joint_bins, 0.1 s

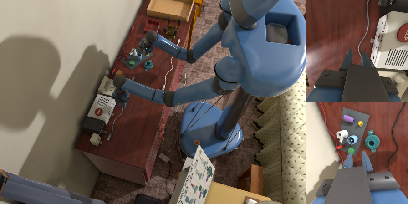R joints -6 22 107 -14 -111 101, 589 -211 155, 32 -19 -93, -92 17 -35, 30. L joints -5 38 70 -11 -107 82, 652 209 94, 3 17 -98, 99 -17 0, 30. Torso joints 630. Base. Camera 274 903 1470, 11 -48 -87, -98 -19 -3

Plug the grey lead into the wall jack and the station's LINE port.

128 128 128 128 128 128 81 128 128 128 128 128 128 81 128 137 148 131
